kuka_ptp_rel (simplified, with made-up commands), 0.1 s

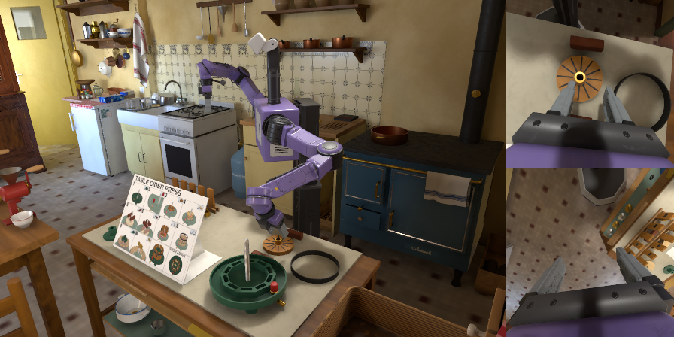R joints 152 54 64 115 -5 -125 100, 370 -207 422, 0 0 -100, 0 100 0, 94. L joints 100 127 69 102 -38 -135 74, 138 577 100, -36 -34 -87, -71 71 2, 52. Torso joints 744. Base. Camera 330 1737 794, -9 -93 -35, -99 11 -4

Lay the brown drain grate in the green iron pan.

L: PTP_REL {A1 -0.22, A2 0.05, A3 -0.19, A4 0.38, A5 -0.16, A6 0.39, A7 0.09}
